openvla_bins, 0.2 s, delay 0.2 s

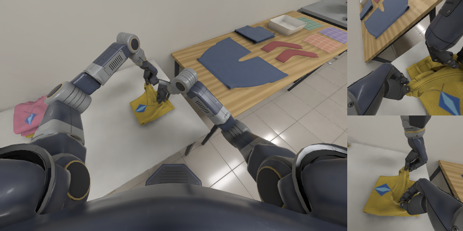R -76 -81 611, -36 63 69, -28 -77 57, 0, tips 14 38 125, 21 51 126, 5 54 125, -13 47 121, -27 49 109. L -144 -190 674, -29 61 74, -77 31 -56, 0, tips 15 -39 124, 22 -51 126, 2 -48 124, -12 -47 122, -27 -49 109. Base. Head 0 60. Camera 1414, 0 -50 -87

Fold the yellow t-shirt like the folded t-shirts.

135 131 140 122 119 133 0 128 128 128 128 128 128 128 128 128 128 128 128 128 128 128 135 131 140 125 124 130 1 128 128 128 128 128 128 128 128 128 128 128 128 128 128 128 128 128 128 128 128
